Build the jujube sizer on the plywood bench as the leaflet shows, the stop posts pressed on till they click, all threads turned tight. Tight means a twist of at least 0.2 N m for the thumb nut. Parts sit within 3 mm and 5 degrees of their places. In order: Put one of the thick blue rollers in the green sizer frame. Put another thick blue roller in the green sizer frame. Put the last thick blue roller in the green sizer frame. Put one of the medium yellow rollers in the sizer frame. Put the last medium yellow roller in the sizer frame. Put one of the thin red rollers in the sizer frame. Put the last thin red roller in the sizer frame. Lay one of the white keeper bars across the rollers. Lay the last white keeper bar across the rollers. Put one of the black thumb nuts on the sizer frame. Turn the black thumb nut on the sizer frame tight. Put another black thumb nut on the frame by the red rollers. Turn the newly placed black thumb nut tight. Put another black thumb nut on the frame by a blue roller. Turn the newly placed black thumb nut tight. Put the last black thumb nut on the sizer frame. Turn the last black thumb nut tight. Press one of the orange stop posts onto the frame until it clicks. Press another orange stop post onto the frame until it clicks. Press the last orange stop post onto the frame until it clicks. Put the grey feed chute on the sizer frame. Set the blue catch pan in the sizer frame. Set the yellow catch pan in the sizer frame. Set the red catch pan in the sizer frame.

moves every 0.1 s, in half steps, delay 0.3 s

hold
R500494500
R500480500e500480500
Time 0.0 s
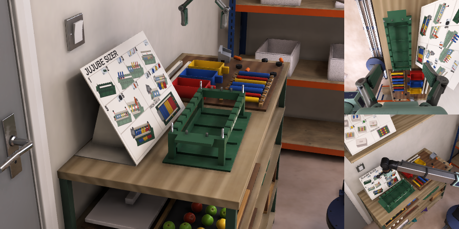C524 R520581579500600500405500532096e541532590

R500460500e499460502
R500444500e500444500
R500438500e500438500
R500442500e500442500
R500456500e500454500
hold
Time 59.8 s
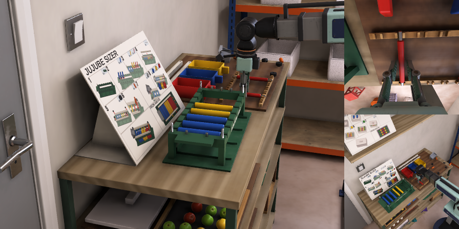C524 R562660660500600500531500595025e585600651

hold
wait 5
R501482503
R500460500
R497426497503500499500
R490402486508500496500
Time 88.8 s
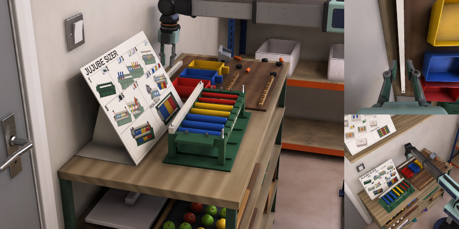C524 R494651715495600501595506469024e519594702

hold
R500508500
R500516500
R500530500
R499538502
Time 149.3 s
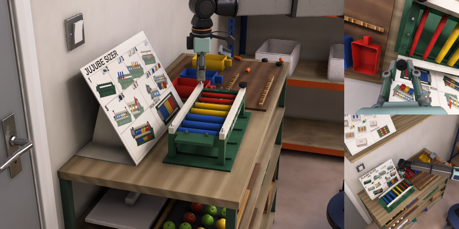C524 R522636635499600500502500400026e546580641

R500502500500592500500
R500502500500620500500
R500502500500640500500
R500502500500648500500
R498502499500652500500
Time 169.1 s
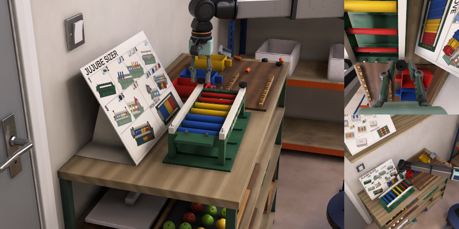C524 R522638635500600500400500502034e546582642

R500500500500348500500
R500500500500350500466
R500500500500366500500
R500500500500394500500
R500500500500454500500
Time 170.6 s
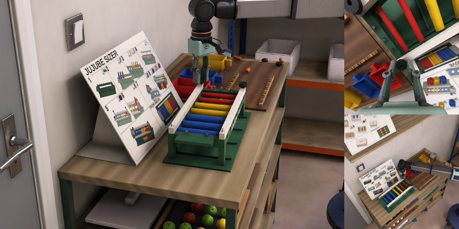C524 R522638635500600500413500451025e546582642

R499500497500654500500
R499500497502654501500
R497500497501654503500
R496500499501654503500
R496500499499654502500
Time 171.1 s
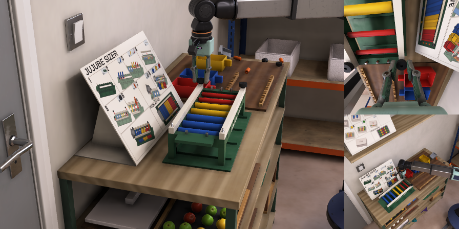C524 R522638635500600500413500550025e546582642

R496500499499654502500
R496500499499654502500
R496500499499654502500
R496500499499654502500
R496500499499654502500
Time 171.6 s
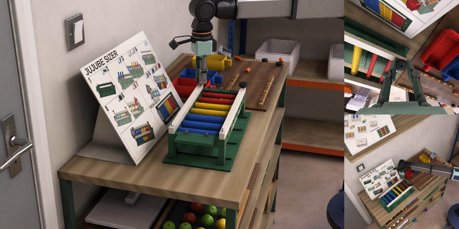C524 R522638635500600500499500600025e546582641

R496502500499654502500
R497500501499654502500
R497500501500652500500
R497500501500652500500
R497500501500654500500
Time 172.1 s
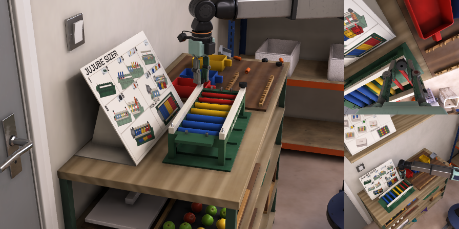C524 R522638635500600500585500552025e546582641

R497500501502654501500
R497500501502652501500
R499500502502634501500
R500500500501610503510
R500500500501574503509
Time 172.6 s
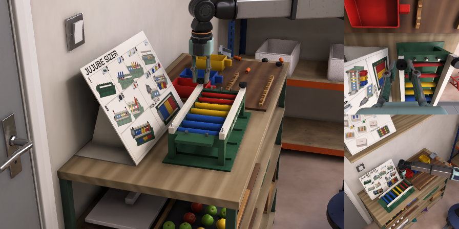C524 R522638635500600500589500453025e546582641

hold
hold
hold
hold
hold
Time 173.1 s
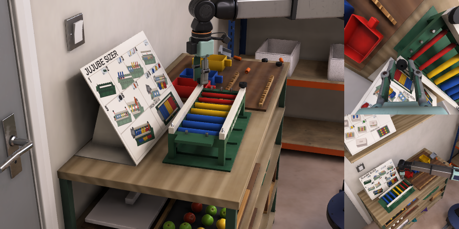C524 R522638635500600500546500411034e546582641

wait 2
R500500500500474500500
R500500500500446500500
R500500500500408500500
R500500500501382498500
R500500500501364498500
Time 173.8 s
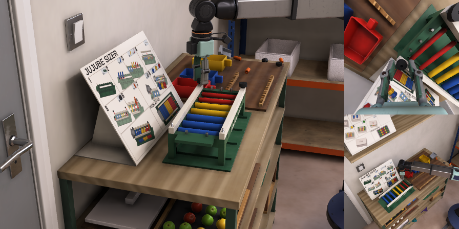C524 R522638635499600501551501414034e546582641

R500500500501358498500
R500500500500354500500
R500500500500352500500
R500500500500352500500
R500500500501352498500
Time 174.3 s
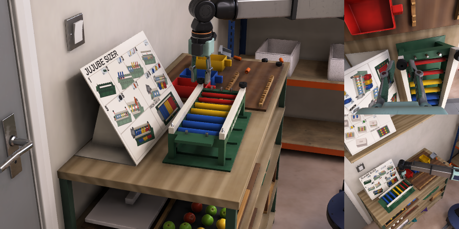C524 R522638635500600501597500477034e546582641

R500500500501352498500
R500500500501352498500
R500500500500352500500
R500500500500352500500
R500500500500352500500
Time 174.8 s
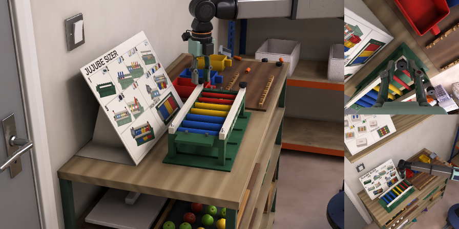C524 R522638635500600500572500569034e546582641

R500500500500352500500
R500502500501352498500
R500500500501352498500
R500500500501352498500
R500500500500352500500
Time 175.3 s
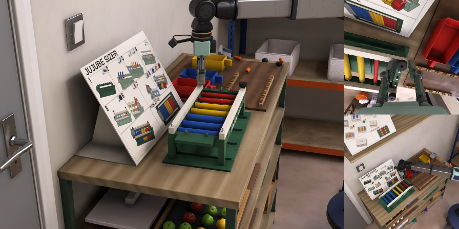C524 R522638635500600500481500598034e546582641

R500500500500352500500
R500500500500352500500
R500500500500352500500
R500500500500352500500
R500500500500352500500
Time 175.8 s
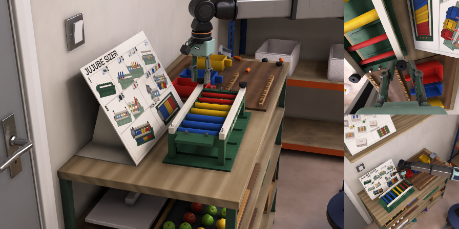C524 R522638635500600500407500537034e546582641

R500500500500356500466
R500500500500372500500
R500500500500398500500
R500500500500454500500
R498500499500514500500
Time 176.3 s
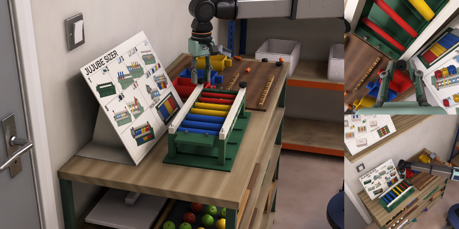C524 R522638635500600500418500443034e546582641

R498500499500574500500
R498500499500612500500
R498500499499634502500
R498500499499644502500
R498500499499648502500
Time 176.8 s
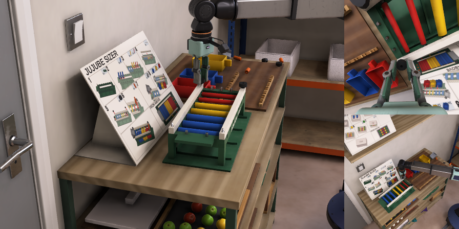C524 R522638635500600500424500435024e546582641

R498500499499650502500
R498500499499650502500
R498500499499650502500
R498500499499648502500
R498500499499648502500
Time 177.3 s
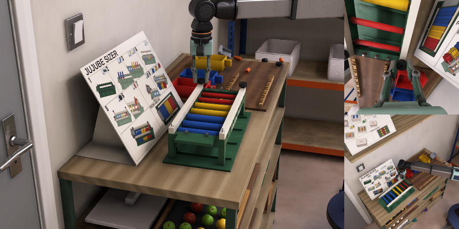C524 R522638635500600500403500525024e546582642

R498500499499650502500
R498500499501650503500
R498500499500650500500
R496500499502648501500
R498500499502648501500
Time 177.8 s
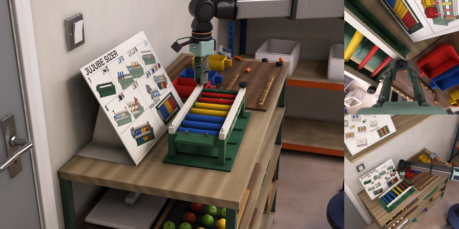C524 R522638635500600500468500595024e546582642

R498500499502650501500
R498500499502650501500
R498500499502646501500
R497500501502630501500
R497500501500608500500
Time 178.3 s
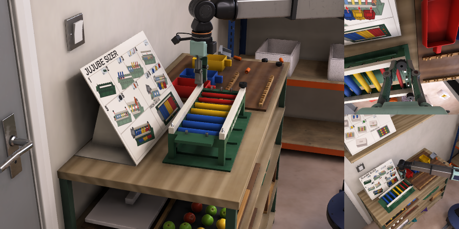C524 R522638635500600500562500578024e546582642

R497500501500572500500
hold
hold
hold
hold
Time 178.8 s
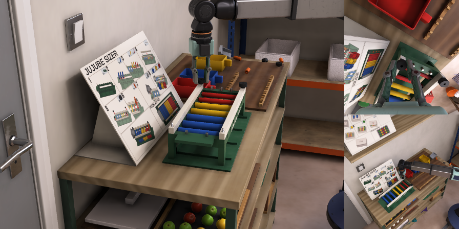C524 R522638635500600500599500515024e546582642

hold
R498500499499522502500
R498500499499538502500
R498500499500538500500
R498500499500526500500
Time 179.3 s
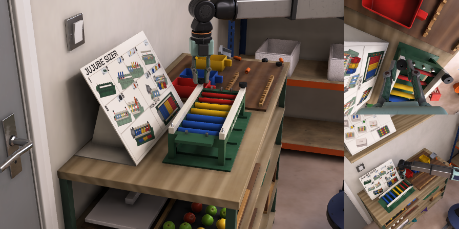C524 R522638635500600500599500511024e546582642

hold
hold
hold
hold
R498500499500502500514
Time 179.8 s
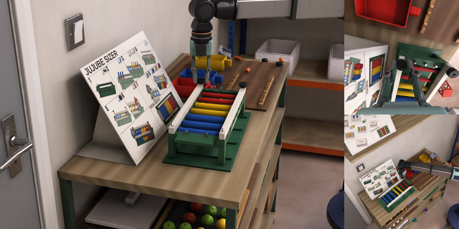C524 R522638635500600500600500494024e546582642

hold
hold
hold
hold
hold
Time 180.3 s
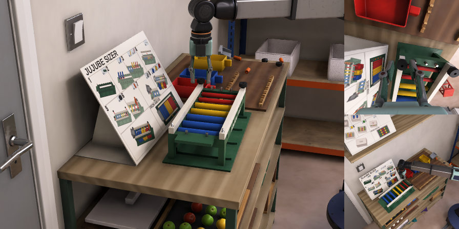C524 R522638635500600500600500492038e546582641

R503474503500498500500
R508452512500494500500
R529448538499476502500
R552462568500458500500
R574484593500442500500
R585500606500432500500
R589510612500428500500
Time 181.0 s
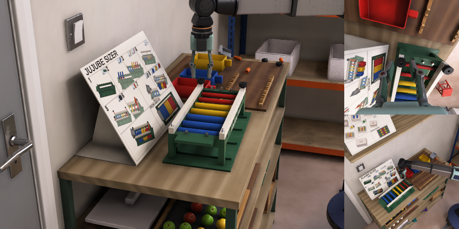C524 R524632638500600500600500499038e549576646

R590516614500426500500
R590518614502426501500
R590520614502426501500
R590520614503426499500
R590520614501426498500
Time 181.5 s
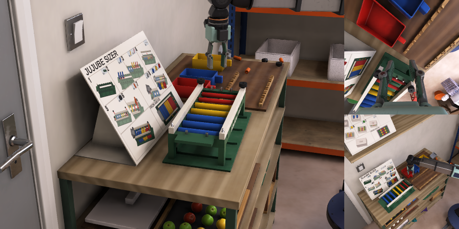C524 R540632659500600500590500543038e567578665

R588520614501426498500
R588520614500428500500
R590518614500428500500
R590518614502426501500
R590518614502426501500
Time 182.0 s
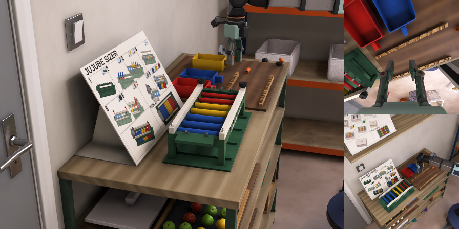C524 R558637681500600500559500581038e585581684

R590520614503426499500
R590520614503426499500
R590520614501426498500
R590520614500426500500
R590520614500426500500
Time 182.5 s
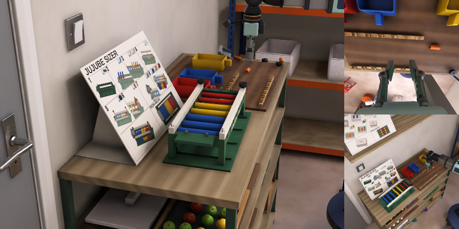C524 R575640704499600500513500599038e602584702

R590520614502426501500
R590520614503426499500
R590518614503426499500
R586520613503428499500
R580520602502434501500
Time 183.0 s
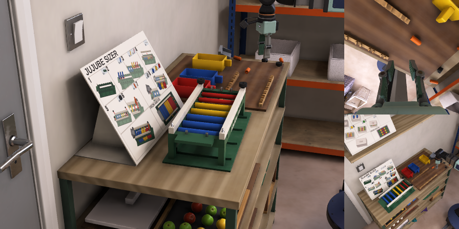C524 R593644726499600499464500593038e619588720

R568524587502444501500
R549530563503460499500
R530534539501474498500
R514534520
R505530508
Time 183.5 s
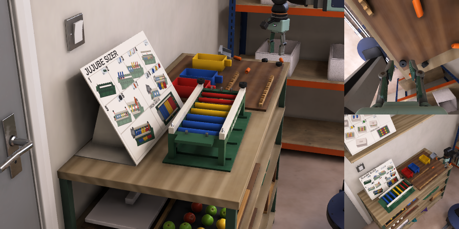C524 R609648746499600500427500568038e632591735

R503520503
hold
R500504500
hold
hold
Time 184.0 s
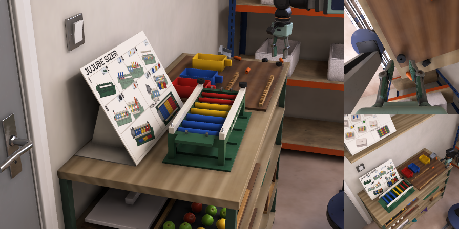C524 R612654750500600500422500562038e633595737

hold
R500508500
R501516498
R499528497
R499536497
R499536497
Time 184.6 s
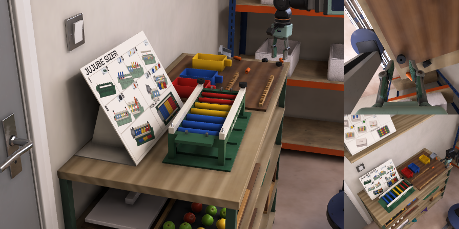C524 R612655750500600500422500562038e633596737

R501530498
R501520498
hold
hold
R500500500502500501462
